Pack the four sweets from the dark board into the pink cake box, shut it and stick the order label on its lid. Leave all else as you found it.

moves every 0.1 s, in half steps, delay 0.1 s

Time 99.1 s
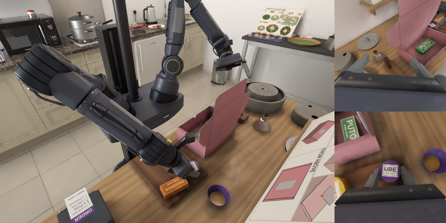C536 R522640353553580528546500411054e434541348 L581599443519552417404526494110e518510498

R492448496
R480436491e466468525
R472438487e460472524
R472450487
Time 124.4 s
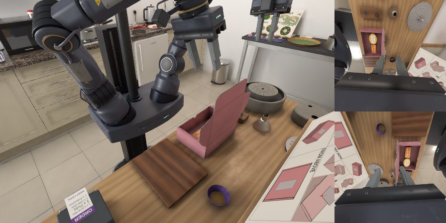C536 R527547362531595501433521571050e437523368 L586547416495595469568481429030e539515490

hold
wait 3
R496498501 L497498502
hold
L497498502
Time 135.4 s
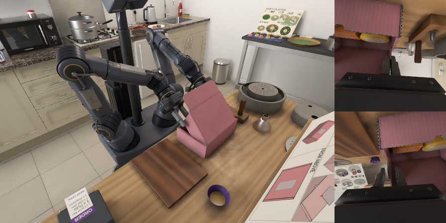C536 R520618390557553437575497566026e425555392 L559619425559552439571502570002e483568524

R468476533532498502500
R476486521549500504500
R482492512561500503500
R484494502567500501500
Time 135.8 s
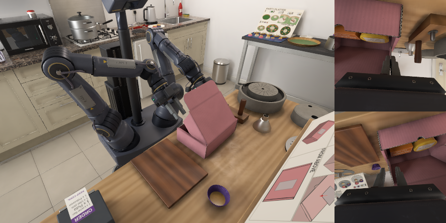C536 R514614397556568453575482564026e412555395 L559619425559552439571502570002e483568524

R483488495568502499500
R487484490566500496500
R488480489566500493500
R490478487565500492500
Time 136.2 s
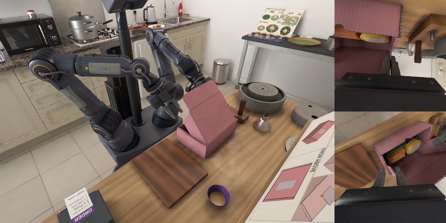C536 R511611395558581491574452546026e400558400 L559619425559552439571502570002e483568524

R493476488567500491500
R497474490567498488500
R500472490566498486500
R504470492564498485500
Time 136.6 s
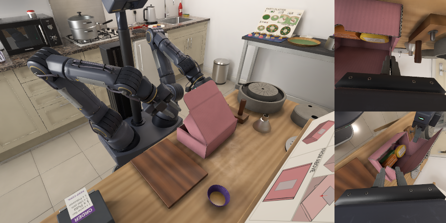C536 R509606392565571529569430517026e398558402 L559619425559553439571502570002e483568524

R506470495564498485500
R509472498565498482500
R510472500565498482500
R510474503565498482500
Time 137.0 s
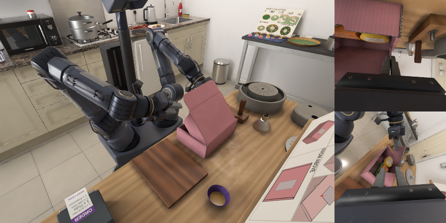C536 R511600391571541557560422482026e404557398 L559619425559553439571502570002e483568524

R509478505562498481500
R513484510553498483500
R519490518537498489500
R527494527518498494500
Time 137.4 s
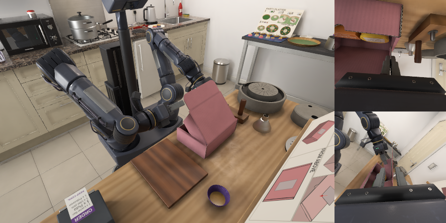C536 R513596392573505568550429451026e412556392 L559619425559553439571502570002e483568524

R532498534506500498500
R527498527
R514500517
hold
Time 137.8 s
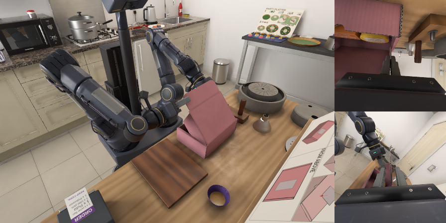C536 R519595398573500568549431448026e416556390 L559619425559553439571502570002e483568524

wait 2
R499498498500500500474 L500502500498500501540
L500502500498500501540
R500500500 L500500500501500502540
L500500500501500502540
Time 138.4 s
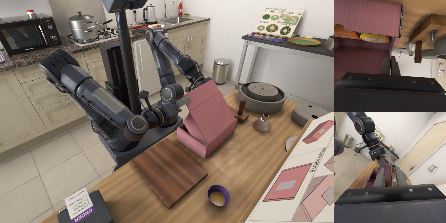C536 R519595398573500568549431447026e416556390 L559619425559552438571502570002e483568524

L500502500500500500540
L500500500500500500540
L498498501500500500528
hold
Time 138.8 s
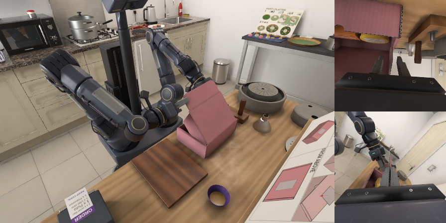C536 R519595398573500568549431447002e416556390 L559619425559553439571502570042e483568524

hold
hold
L492492509
L476478524
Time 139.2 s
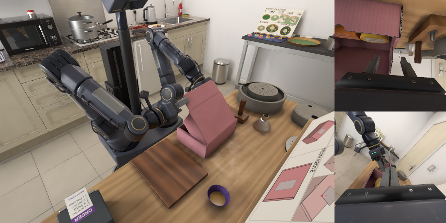C536 R519595398573500568549430447002e416556390 L559619425559553439571502570055e483568524

L474464551
L488458578
L504462589504504499500
L515470580513514494500
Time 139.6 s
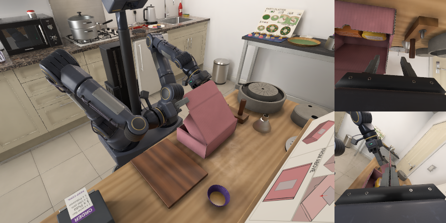C536 R519595398573500568549430447002e416556390 L555613435559553439571502570055e481581538

R498500501498500497500 L505476555526524487500
R498504504490500490500 L484476525536534481500
R495508507479498481500 L463472499541540478500
R493514508472498474500 L451464477541544478500
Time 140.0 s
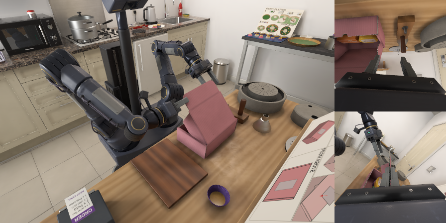C536 R519595398573500568547427450002e416556390 L555607447553558438582485556055e489592550

R492516509467500468500 L446458461541544478500
R492518506465500466500 L445454444542546479500
R494518505464500467500 L451454432539546479500
R495518504463500466500 L458454421539546479500
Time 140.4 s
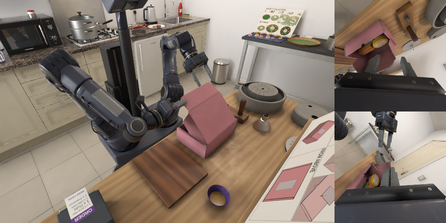C536 R517598400573500568529410468002e416556390 L544598439543569442589459519055e503584546

R497520502463500466500 L468460418538544477500
R497520502463500466500 L477466413538546477500
R498520501463500466500 L488480420538546477500
R500518500463500466500 L495496435537544476500
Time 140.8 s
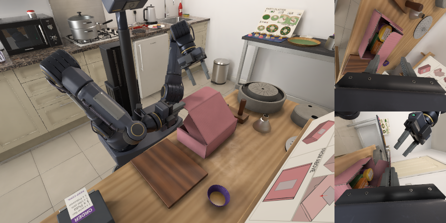C536 R517603401573500568505400494002e417556388 L537590422537578450580446474055e517566526

R500520500463500466500 L498516453533538477500
R502520499463500466500 L499540476523526484500
R503520498463500466500 L499554493514516492500
R503518498461500464500 L500556500
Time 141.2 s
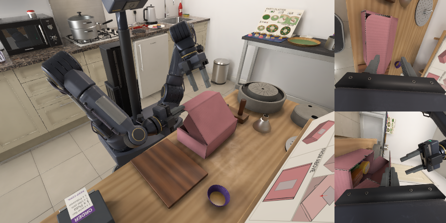C536 R517607401573499568480404520002e419557386 L536593411537583459560445442055e524560511

R505518496461500464500 L500542503
R506516495461502464500
R505514496466502471500 L498502501
R503510498475502479500
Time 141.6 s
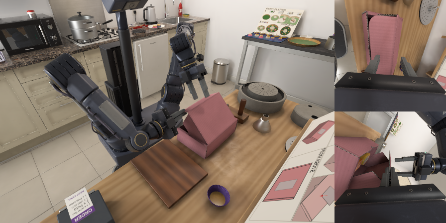C536 R518611400573499568457422545002e423558383 L536602411537584460557446439055e524560512

hold
R498498501502500503500
R497492505515500516500
R493488508527500527500
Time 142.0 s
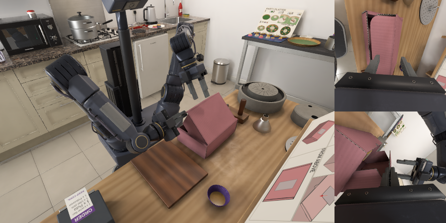C536 R518612399573499568451430552002e424558382 L536602411537584460557446439055e524560512

R492484509535500534500
R492482509537500537500
R493484508533500532500
R495486507528500526500
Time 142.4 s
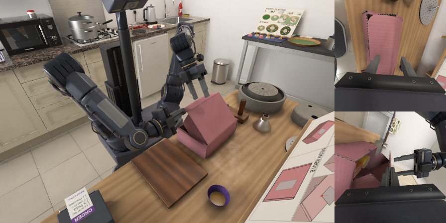C536 R517609401573500568473408529002e420557386 L536602411537584460557446439055e524560512

R497490505518500516500
R497496502506500508500
hold
R498500501
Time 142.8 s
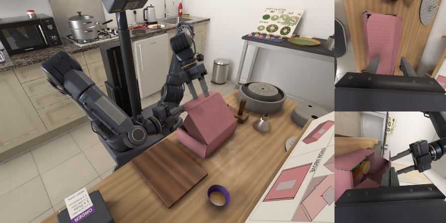C536 R516607401573500568483403518002e419557387 L536602411537584460557446439055e524560512

hold
R498500501500500500518
hold
hold
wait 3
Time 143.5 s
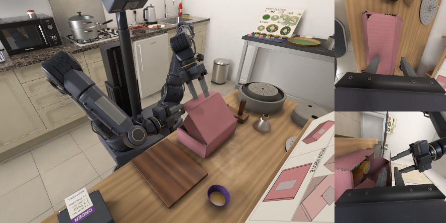C536 R516607401573500568483403518020e419557386 L536602411537584460557446439055e524560512

R490498490
R469498471
R462496456488492497500
R476494450465478495500
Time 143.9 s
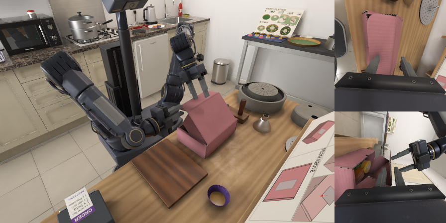C536 R513607399574500568483403519020e417557387 L536602411537584460557446439055e524560512

R501494450448468493500
R524496450443468492500
R544498450441468490500
R561500454441468493500
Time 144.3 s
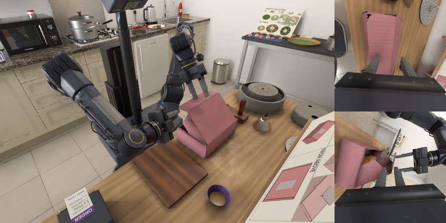C536 R513606387560521577472415544020e422558383 L536602411537584460557446439055e524560512

R577506462439470494500
R590514475441472493500
R601524486439470494500e602518493
R608534498441470496500
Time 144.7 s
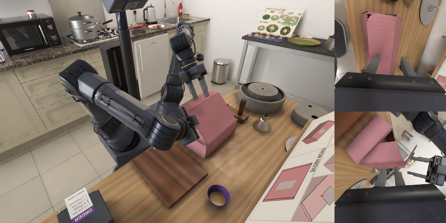C536 R531608378542557571453446570020e444562376 L536602411537584460557446439055e524560512

R611544511443472496500
R611556521445474498500
R597562525453478499500
R570562524467482501500
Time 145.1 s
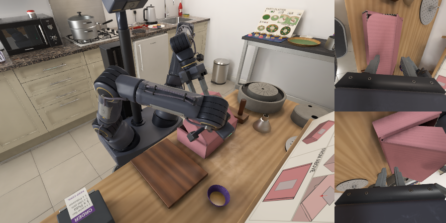C536 R552617379530580553439474575020e462567379 L536602411537584460557446439055e524560512

R538560519480490498500
R508556514
R495542509497500500500
R494518502500500500500
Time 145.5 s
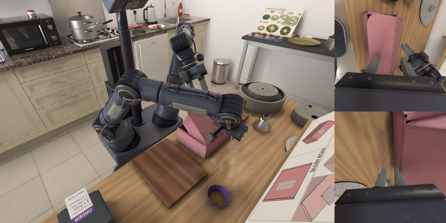C536 R562630383526587541432486572020e472571383 L536602411537584460557446439055e524560512

hold
hold
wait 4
R497498502
hold
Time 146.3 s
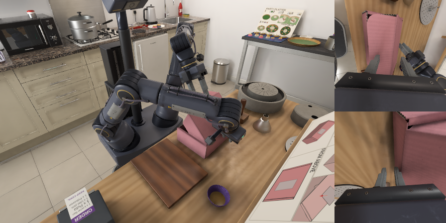C536 R561633384526587541432486572020e472571382 L536602411537584460557446439055e524560512

hold
hold
L498516501
L499534498
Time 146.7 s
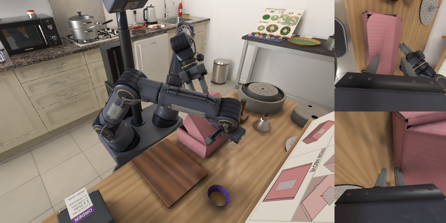C536 R561633384526587541432486572020e472571382 L536603411537584460557446439055e524560512

L502540496
L505540493
L507540492
L510540490
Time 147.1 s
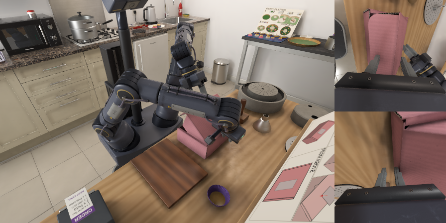C536 R561633384526587541432486572020e472571382 L537610410537584460557446439056e524560512

L508540491499498498500
L505542493500498500500
L500534497505500503500
L499528498510500510500
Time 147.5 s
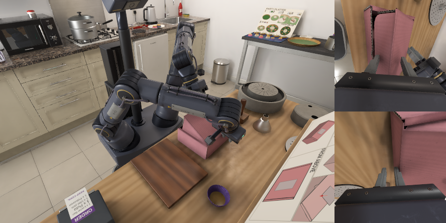C536 R561633384526587541432486572020e472571382 L538619409536585461558447439056e524559509

L497524502518500516500
L497522505524500524500
L494516505528500526500
L492512506528500526500
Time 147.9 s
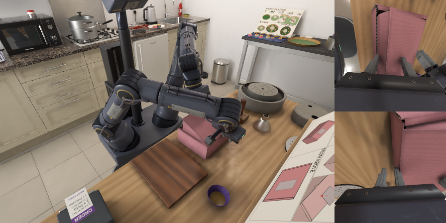C536 R561633384526587541432486572020e472571382 L538623410524594474564465432056e526557503

L491512507530500528500
L492514506530500528500
R498498501 L494516505530500528500
L494518505528500529500
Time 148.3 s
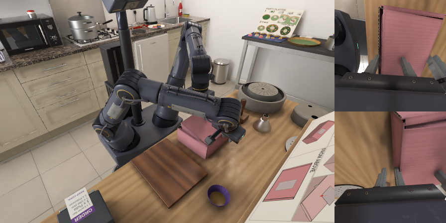C536 R561633384526587541432486572020e472571383 L537626411506600495569492428056e530556493

L494518505524500524500
L495514504519500518500
L497508502510500510500
hold
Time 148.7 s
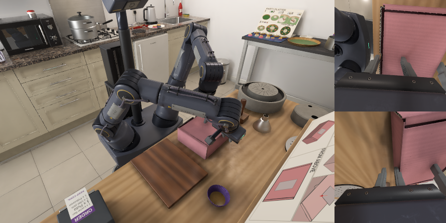C536 R561633384526587541432486572020e472571383 L536628411491599510568514428056e535556483

hold
L495492504
L495478507499500498500
L489484512478500479500
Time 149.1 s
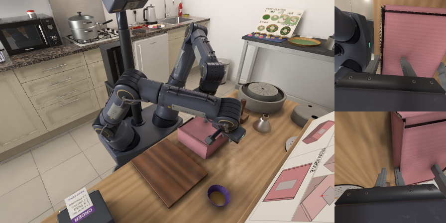C536 R561633384526587541432486572020e472571383 L536627411490599510568514428055e535556482

L482500516456500458500
R497498502 L486516514450500450500
L495524504454500455500
L508518488472502474500
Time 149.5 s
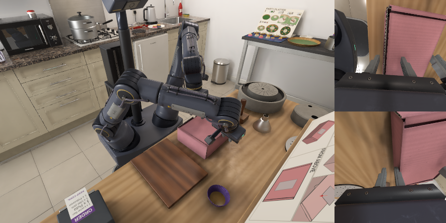C536 R561632384526587541432486572020e472571383 L534629414519596481566473430055e528557499

L517506479490502490500
L515500483
hold
hold
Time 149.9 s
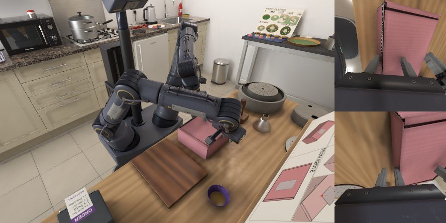C536 R562633383526587541432486572019e472571382 L536630411526593473563463432057e527557502

hold
R499472498500500500517 L492482509500500500524
R493446491499500498500 L487460518497500500500
R454438475491500492500 L501432524493502501500
R414452459483500488500e403444513 L528416529490502500500
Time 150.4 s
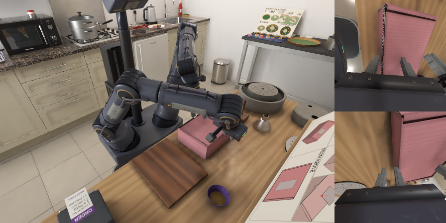C536 R561627382527587541432487573022e471570383 L535627412526593472563462433055e526558506

R388462449478502485500 L562420540488502502500
R383474450478502485500 L588436550486504501500
R379482448478502485500 L602446557484502500500
R378488449478502485500 L603450562486502498500
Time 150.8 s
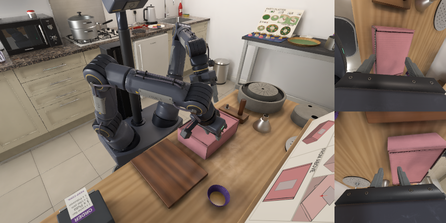C536 R540619373537589527433505574036e446559386 L548611420524590463562457435080e519562519

R375492451475502484500 L594454558488502497500
R378496456476504486500 L579462547489500496500
R376496456473504486500 L552476533493500498500
R374498457473506486500 L525488516496500498500
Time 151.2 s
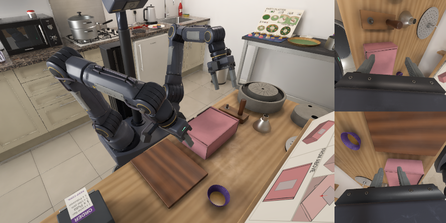C536 R514617362548587511436526573036e417555392 L568601432524586454561450438080e515565525

R372498458472506487500 L508494507
R372500458472508487500
R372500458470510488500
R375500461470512488500e398556574 L499500498
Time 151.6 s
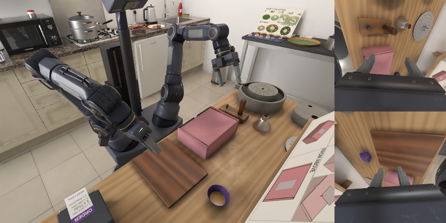C536 R487617353557582490444547568036e391561405 L571600434524585453561449439080e515566526

R374500460468514489500
R372502458467514491500
R373502456465518492500
R375504451463520491500
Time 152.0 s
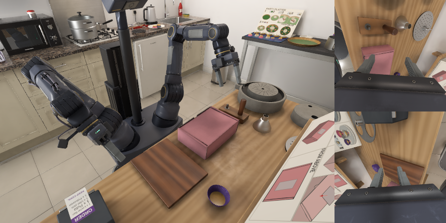C536 R460617345562571466455567559036e371574422 L571600434525585453561449439080e515565526

R378508446461522493500
R385510446464520493500
R407510454471518495500
R436508464478514497500
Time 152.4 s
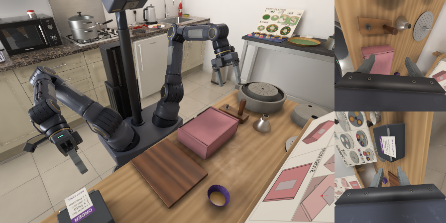C536 R433619334559554440467584543036e361590438 L571600434525585453561449439080e515565526

R465506479
R488502492
hold
hold
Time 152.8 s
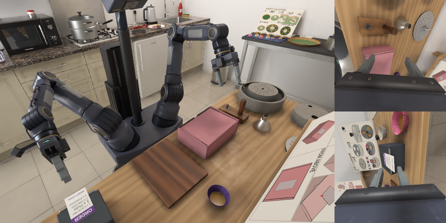C536 R424621330556547432471588537036e359596440 L571600434525585453561448439080e515565526

hold
hold
R502498499 L502500499
R504500499 L503500498
hold
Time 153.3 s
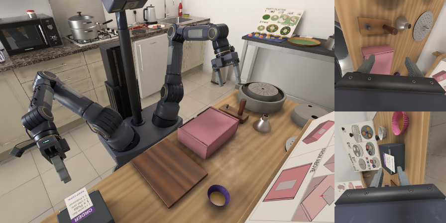C536 R425621330556547432471588537036e359595440 L571600434525585453561448439080e515565525

hold
hold
R508508488
R520516477
